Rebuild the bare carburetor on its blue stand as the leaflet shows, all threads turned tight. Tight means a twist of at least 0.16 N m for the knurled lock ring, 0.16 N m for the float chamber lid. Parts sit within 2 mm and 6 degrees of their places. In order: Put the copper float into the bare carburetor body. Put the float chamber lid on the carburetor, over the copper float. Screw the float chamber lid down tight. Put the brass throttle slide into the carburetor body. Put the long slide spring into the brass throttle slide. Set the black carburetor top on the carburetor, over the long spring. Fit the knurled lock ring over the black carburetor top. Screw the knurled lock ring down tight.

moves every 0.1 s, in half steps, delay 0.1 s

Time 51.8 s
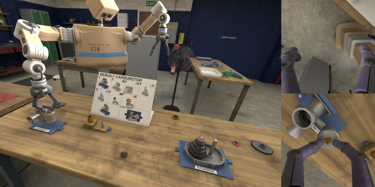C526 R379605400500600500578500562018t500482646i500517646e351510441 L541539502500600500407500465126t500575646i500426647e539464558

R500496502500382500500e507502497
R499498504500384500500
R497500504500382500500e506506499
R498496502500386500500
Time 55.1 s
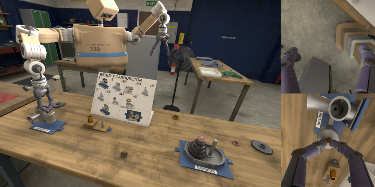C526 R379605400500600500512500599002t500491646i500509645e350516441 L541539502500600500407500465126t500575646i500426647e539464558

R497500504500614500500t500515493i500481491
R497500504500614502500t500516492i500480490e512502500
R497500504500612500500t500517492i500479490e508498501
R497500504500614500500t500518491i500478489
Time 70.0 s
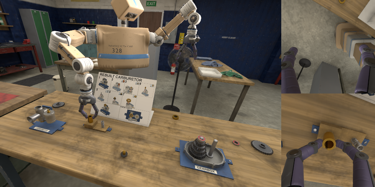C526 R432619407500600500600500497022t500482646i500521646e395521435 L584539478500600500404500474126t500575646i500426647e588463533

R492430501500508500500
R482416501500518500500
R459412502500530500500e462444508
R435418500500538500500e447438516
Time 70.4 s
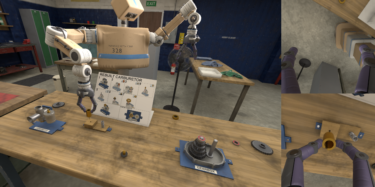C526 R430606407500600499600500490022t500482646i500521646e390513435 L584539478500600500404500474126t500575646i500426647e588463533

R417428499502544500500e438448523
R407438499502548500500e439458527
R401444498502550500500e438464531
R399452498500552500500e442470533
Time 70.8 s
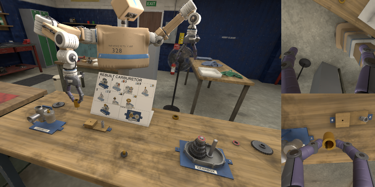C526 R414590406500600499591500459022t500482646i500521646e376502440 L584539478500600500404500474126t500575646i500426647e588463533

R395460498500554500500e446476534
R395466498500552500500e450486533
R393472497500550502500
R391480499502548502500
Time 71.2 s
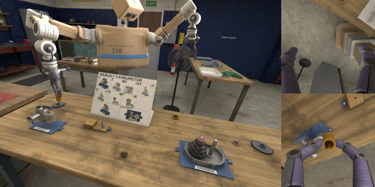C526 R392582405501600500569499428022t500482646i500521646e363497449 L584539478500600500404500474126t500575646i500426647e587463533

R395492500502544502500
R401506498500540502500
R427526499500532502500
R455540501500522502500
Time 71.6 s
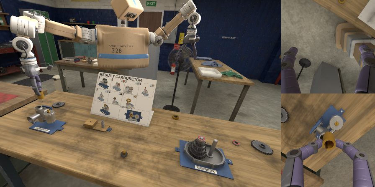C526 R369581404501600500541500409022t500483646i500521646e355499454 L584539478500600500404500474126t500575646i500426647e588463533

R479540503500512502500
R495530503
R502514502
hold
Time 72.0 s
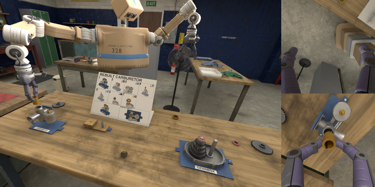C526 R363589404500600501531501405022t500483646i500521646e353504454 L583539478500600500404500474126t500575646i500426647e587463533

hold
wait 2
R504496503
hold
R504496503
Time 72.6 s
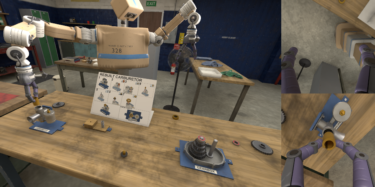C526 R363590404500600500531500405022t500482646i500521646e353504454 L583539478500600500404500474126t500575646i500426647e587463533

hold
hold
hold
R499506506498502500500
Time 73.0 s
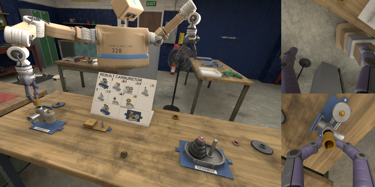C526 R363590404500600500531500405022t500482646i500521646e353504454 L584539478500600500404500474126t500575646i500426647e587463533

R499516508498504500500
R501522506
R501524504
R500524502
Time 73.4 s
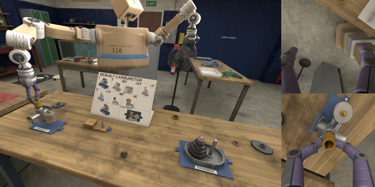C526 R363595405500600500530500404022t500482646i500521646e353506454 L583539478500600500404500474126t500575646i500426647e587463533

R499522504
R502518502
R502512502
R502504502
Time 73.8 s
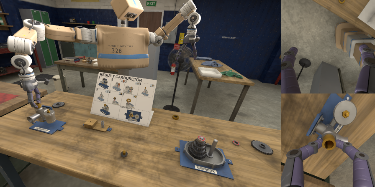C526 R363600404500600500530500404022t500482646i500521646e353508454 L583539478500600500404500474126t500575646i500426647e587463533

hold
R501496504
hold
Rt500509497i500484495
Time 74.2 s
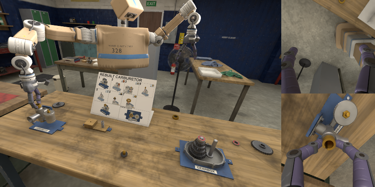C526 R363601405500600500530500404022t500482646i500521646e353509454 L584539478500600500404500474126t500575646i500426647e587463533

Rt500503499i500495498
Rt500499500i500501500
Rt500497500i500503500
Rt500495500i500505500
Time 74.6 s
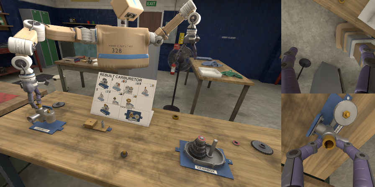C526 R363601405500600500530500404025t500481646i500522647e353509454 L584539478500600500404500474126t500575646i500426647e587463533

Rt500492500i500506500
Rt500494500i500503500
R500498502t500497500
R502494502i500499500
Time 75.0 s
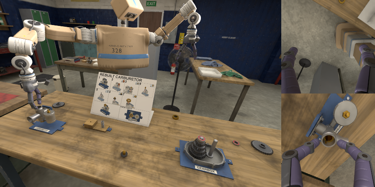C526 R363600405500600500530500404037t500473646i500527647e353509454 L584539478500600500404500474126t500575646i500426647e587463533

R504478503
R512460502
R536454502
R564456502
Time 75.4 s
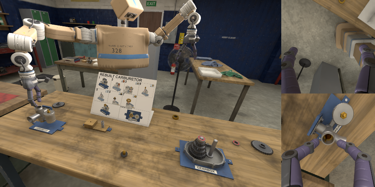C526 R365595404500600499529499404036t500473646i500526647e353507454 L583539478500600500404500474126t500575646i500426647e587463533

R589466500e534480475
R603476500e548478467
R605486500
R607494501
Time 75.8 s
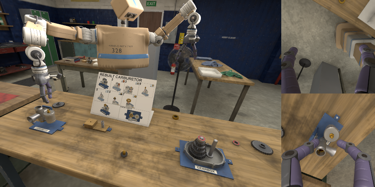C526 R384589404500600499530500404036t500473646i500526647e359503450 L584539478500600500404500474126t500575646i500426647e587463533

R605500500
R609504501500498498500
R607506501
R608510499
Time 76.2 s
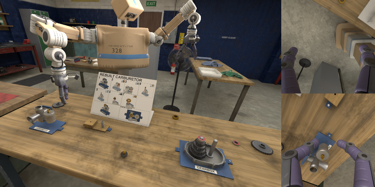C526 R407590403500600500530500405036t500473646i500526647e372502442 L584539478500600500404500474126t500575646i500426647e587463533

R606514498e585508473
R603520500e591510478
R603524500
R599532500
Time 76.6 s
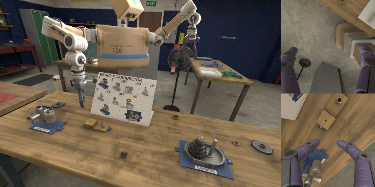C526 R430594403500600500530500405036t500473646i500526647e390504436 L584539478500600500404500474126t500575646i500426647e588463533

R591540500
R577546500
R552552502
R530554503498498500500
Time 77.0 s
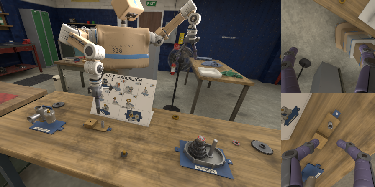C526 R450604402500600500530500405036t500473646i500526647e410512435 L584539478500600500404500474126t500575646i500426647e588463533

R508544501
R500532502
R496514501
R496504501
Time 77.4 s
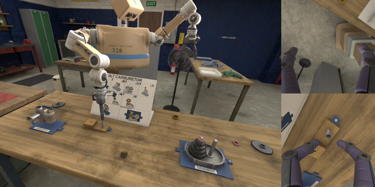C526 R452613402500600500531500405036t500473646i500526647e416519436 L584539478500600500404500474126t500575646i500426647e588463533

R498498502
hold
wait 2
R493498503
R491498503
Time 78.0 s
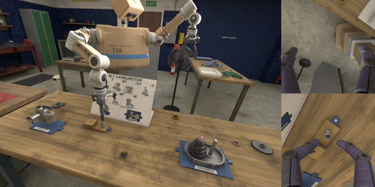C526 R452613402500600500531500405036t500473646i500526647e416519436 L584539478500600500404500474126t500575646i500426647e588463533

hold
hold
R497512504
R497526504
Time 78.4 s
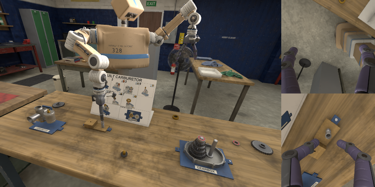C526 R451614402500600499531500405036t500473646i500526647e416519436 L584539478500600500404500474126t500575646i500426647e588463533

R498532502500500498500
R498534502
R495528503
R495520503
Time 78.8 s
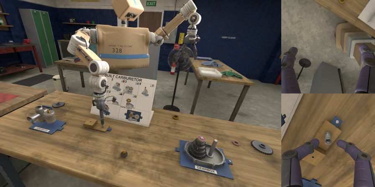C526 R452621402500600500531500405036t500473646i500526647e418524437 L584539478500600500404500474126t500575646i500426647e588463533

R497508504500500500500
hold
hold
hold
Rt500505500i500495500
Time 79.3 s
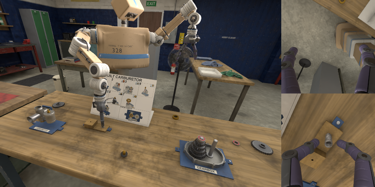C526 R452623402500600500531500405036t500473646i500526647e419527437 L584539478500600500404500474126t500575646i500426647e588463533

hold
Rt500505500i500495500
Rt500505500i500495500
Rt500505500i500495500
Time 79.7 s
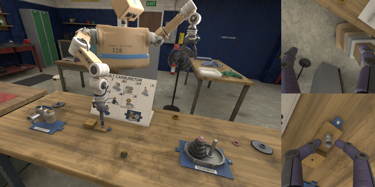C526 R452623402500600500531500405026t500479646i500521647e418527437 L584539478500600500404500474126t500575646i500426647e588463533

Rt500505500i500495500
Rt500505500i500495500
Rt500505500i500495500
Rt500505500i500495500
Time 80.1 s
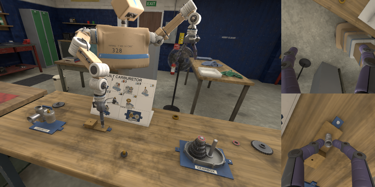C526 R452623402500600500531500405015t500485646i500516647e418527437 L584539478500600500404500474126t500575646i500426647e588463533

Rt500502499i500496498
Rt500506497i500489495
Rt500510495i500484493
R497488504t500511495
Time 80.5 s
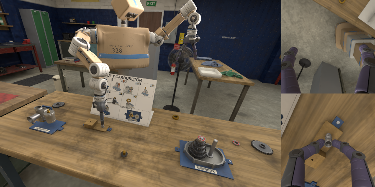C526 R452623402500600500531500405012t500486646i500514646e418527437 L584539478500600500404500474126t500575646i500426647e588463533

R497468504i500484494
R491446503e485460492
R479430503500498500500e471444491
R461424504e453448491
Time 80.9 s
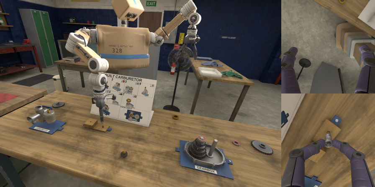C526 R451615402500600500531500405011t500487646i500514646e416522436 L584539478500600500404500474126t500575646i500426647e588463533

R441422505500496500500e433448491
R424430506502496500500e429454499
R414434505502496500500e424454504
R408444506502494500500
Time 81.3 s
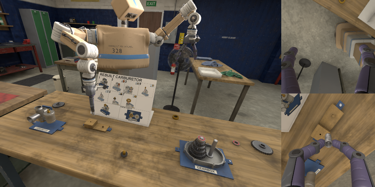C526 R438600402501600499534499406011t500487646i500514646e401510435 L584539478500600500404500474126t500575646i500426647e587464533

R404450505502494500500
R402456505502494500500
R400458504500494500500
R400464506500494500500
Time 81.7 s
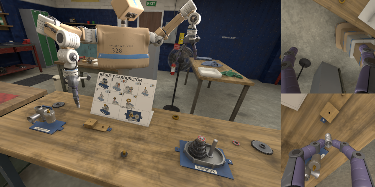C526 R417589403501600500538499408011t500487646i500514646e383502438 L584539478500600500404500474126t500575646i500426647e588463533

R400466504502496502500e445472530
R400470504502496502500e453470531
R396472504500494502500e450480533
R396480506500494500500e453492531
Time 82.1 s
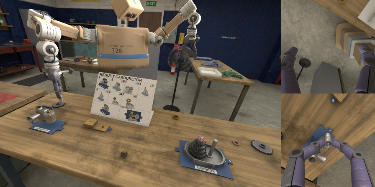C526 R395583404501600500542500409011t500487646i500514646e368497445 L584539478500600500404500474126t500575646i500426647e588463533

R394484505500496500500
R398492506500496502500
R404502505500496502500
R418516503500496502500
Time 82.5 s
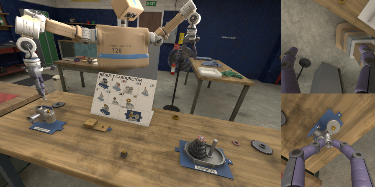C526 R373581404501600500545499411011t500487646i500514646e357497453 L584539478500600500404500474126t500575646i500426647e588463533

R447532504
R473538504500498502500
R491534503
R500522502
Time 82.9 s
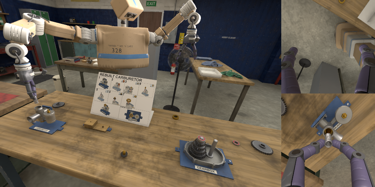C526 R362588404501600500547500412011t500487646i500514646e353501455 L583539478500600500404500474126t500575646i500426647e588463533

hold
R501498504
hold
hold
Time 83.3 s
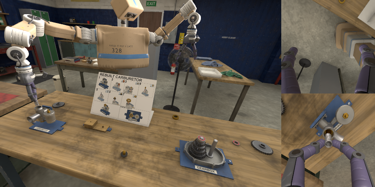C526 R363590404501600500547500412011t500487646i500514646e353502455 L584539478500600500404500474126t500575646i500426647e588463533

hold
hold
R504496503
R506496503
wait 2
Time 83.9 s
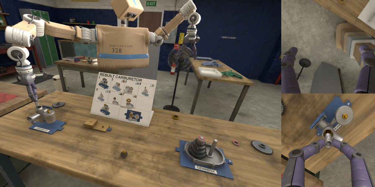C526 R363590404501600500547500412011t500487646i500514646e353502455 L584539478500600500404500474126t500575646i500426647e588463533

hold
R500508502
R500520502
R500524502
R500522502
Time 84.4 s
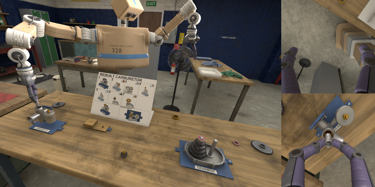C526 R363593404501600500547500412011t500487646i500514646e353503454 L584539478500600500404500474126t500575646i500426647e588463533

R502522502
R501524504e505520493
R501520504e503520494
R499514504
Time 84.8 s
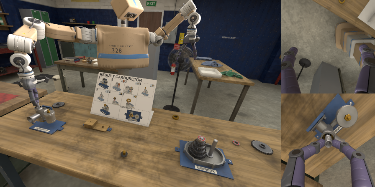C526 R363599404501600500547500412011t500487646i500514646e354507453 L584539478500600500404500474126t500575646i500426647e588463533

hold
hold
hold
R502496502500500502500t500505498i500492497
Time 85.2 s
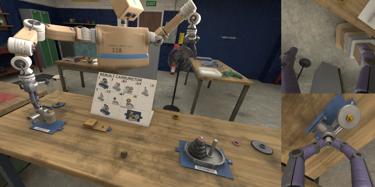C526 R363601404501600500547500412011t500487646i500514646e354508453 L584539478500600500404500474126t500575646i500426647e588463533

Rt500499500i500499500
Rt500498500i500502500
Rt500496500i500504500
Rt500494500i500506500
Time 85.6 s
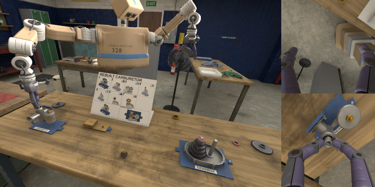C526 R363601404500600500547500412015t500484646i500516647e354508453 L584539478500600500404500474126t500575646i500426647e588463533

Ri500507500
Ri500504500
R500498502i500501500
R500488502
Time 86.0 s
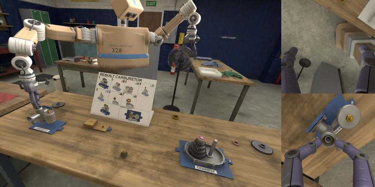C526 R363601404500600500547500412026t500479646i500522647e354508453 L584539478500600500404500474126t500575646i500426647e588463533

R499470504500498500500
R489458506500494500500
R470454509500490500500
R451460513500486500500
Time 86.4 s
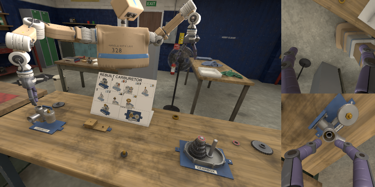C526 R361595405500600500549500413026t500479646i500521647e353506454 L584539478500600500404500474126t500575646i500426647e588463533

R441472515502486500500
R445480514502488500500
R454482511500490500500
R470486509500492500500
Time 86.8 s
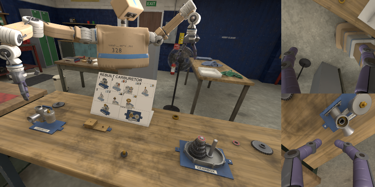C526 R349589407500600500558500418026t500479646i500521647e349504458 L583539478500600500404500474126t500575646i500426647e588463533

hold
R499496504500500502500
R502496502
hold
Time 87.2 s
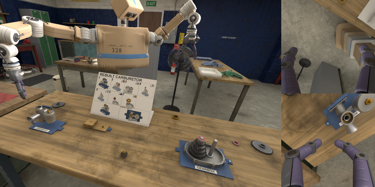C526 R347588408500600500559500420026t500479646i500521647e349504459 L583539478500600500404500474126t500575646i500426647e588463533

B500504504
B500517517
B499533533
B498544544
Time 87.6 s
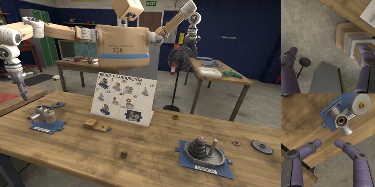C526 R354589404501600501562500421026t500479646i500521647e353504457 L588538482501600500404501471126t500575646i500426647e590463536

B498547547
B498542542
B499531531
B500515516
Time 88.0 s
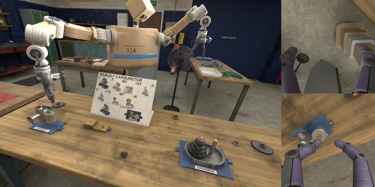C526 R392587398499600500572501430026t500479646i500521647e381504449 L615540506499600500409499458126t500575646i500426647e607463559

B505510515
B513518527
B520530542
B524536551
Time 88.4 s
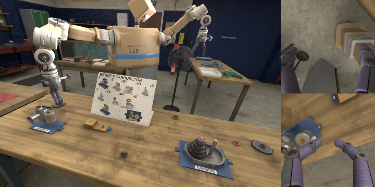C526 R406590390501600501576500435026t500479646i500521647e395504443 L620538513501600500412501452126t500575646i500426647e612463566

B522532546
B516523534
B508511517
B507504511
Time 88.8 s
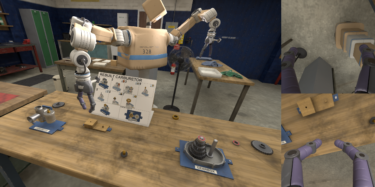C526 R444588380499600500584501445026t500479646i500521647e424504429 L642540528499600500419499442126t500575646i500426647e624463581

B515503518
B525506529
B531509536
B534510540
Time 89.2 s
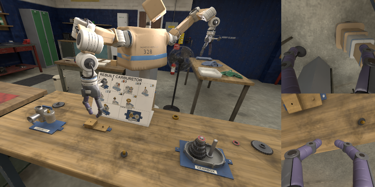C526 R457589370500600500587500450026t500479646i500521647e436504420 L644539531501600500422501437126t500575646i500426647e627463582

B532509539
B527507532
B517505521
hold
